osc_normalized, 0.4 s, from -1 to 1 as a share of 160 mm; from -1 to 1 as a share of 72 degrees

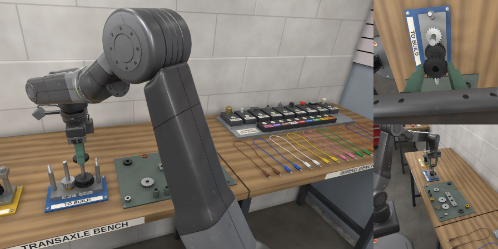R 551 249 127, 0 0 -100, 100 -3 0, 42. Base. Camera -138 215 564, 82 -36 -45, -38 -92 6

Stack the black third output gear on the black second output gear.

[-0.002, 0.001, -0.211, 0.000, 0.000, 0.000, 0.42, 0.000, 0.000, 0.000]
